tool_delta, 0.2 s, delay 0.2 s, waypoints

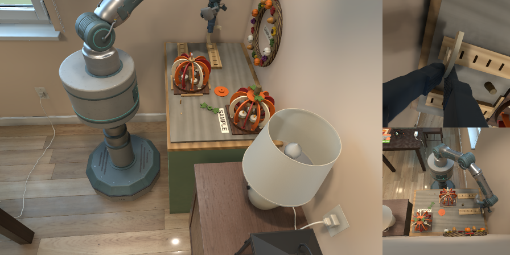R 165 800 1432, -3 100 0, 9 0 -100, 5. Base. Camera 1755, 5 77 63, 100 -6 0

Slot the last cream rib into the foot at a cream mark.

R494510452500500510495 B501500500
